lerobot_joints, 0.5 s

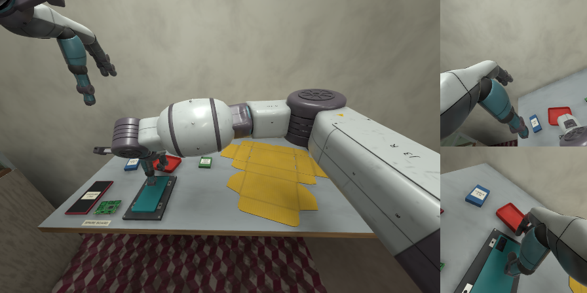R joints 131 12 -97 101 59 -89 100, 731 166 847, -4 0 -100, 99 -15 -4, 30, tips 24 24 134, 25 93 136, 8 55 93. L joints 117 50 -38 120 54 -101 46, 731 246 1191, 35 2 -94, -94 0 -35, 119, tips 22 14 152, 30 -130 154, 6 -130 154. Torso joints 279. Base. Camera 266 -13 1250, 84 -12 -52, -14 -99 0
{"right_j1.pos": 131.4, "right_j2.pos": 11.9, "right_j3.pos": -97.2, "right_j4.pos": 100.8, "right_j5.pos": 59.2, "right_j6.pos": -88.6, "right_j7.pos": 99.9, "right_grip.pos": 25, "right_thumb_x.pos": 24.0, "right_thumb_y.pos": 23.6, "right_thumb_z.pos": 134.4, "right_index_x.pos": 24.5, "right_index_y.pos": 93.1, "right_index_z.pos": 136.2, "right_middle_x.pos": 8.3, "right_middle_y.pos": 54.5, "right_middle_z.pos": 92.9, "left_j1.pos": 116.7, "left_j2.pos": 50.4, "left_j3.pos": -38.4, "left_j4.pos": 119.5, "left_j5.pos": 53.8, "left_j6.pos": -100.8, "left_j7.pos": 46.3, "left_grip.pos": 100, "left_thumb_x.pos": 21.5, "left_thumb_y.pos": 13.6, "left_thumb_z.pos": 151.9, "left_index_x.pos": 29.9, "left_index_y.pos": -129.6, "left_index_z.pos": 153.6, "left_middle_x.pos": 5.8, "left_middle_y.pos": -130.1, "left_middle_z.pos": 154.5, "t1.pos": 278.9, "forward.pos": 0.0, "left.pos": 0.0, "turn_left.pos": 0.0}

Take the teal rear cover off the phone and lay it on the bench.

{"right_j1.pos": 130.4, "right_j2.pos": 9.2, "right_j3.pos": -98.4, "right_j4.pos": 98.3, "right_j5.pos": 58.2, "right_j6.pos": -87.5, "right_j7.pos": 100.8, "right_grip.pos": 25, "right_thumb_x.pos": 24.0, "right_thumb_y.pos": 23.5, "right_thumb_z.pos": 134.4, "right_index_x.pos": 24.4, "right_index_y.pos": 92.5, "right_index_z.pos": 136.2, "right_middle_x.pos": 8.3, "right_middle_y.pos": 54.5, "right_middle_z.pos": 92.2, "left_j1.pos": 117.1, "left_j2.pos": 50.2, "left_j3.pos": -38.4, "left_j4.pos": 119.4, "left_j5.pos": 53.8, "left_j6.pos": -101.0, "left_j7.pos": 46.2, "left_grip.pos": 100, "left_thumb_x.pos": 21.5, "left_thumb_y.pos": 13.6, "left_thumb_z.pos": 151.9, "left_index_x.pos": 29.9, "left_index_y.pos": -129.6, "left_index_z.pos": 153.6, "left_middle_x.pos": 5.8, "left_middle_y.pos": -130.1, "left_middle_z.pos": 154.5, "t1.pos": 276.9, "forward.pos": 0.1, "left.pos": 0.2, "turn_left.pos": 0.0}
